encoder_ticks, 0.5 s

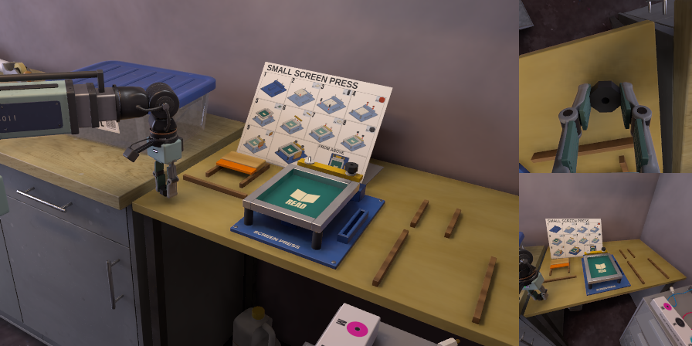R joints 38 89 23 23 0 -89 -26, 448 -313 34, 0 0 -100, 21 98 0, 31. Torso joints 681. Base. Camera -400 -1052 644, 78 44 -45, 51 -86 4
2483,3060,23,23,2048,1038,1750,31,681,0,0,2048

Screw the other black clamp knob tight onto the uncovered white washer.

2483,3075,23,23,2048,1024,1750,0,681,0,0,2048
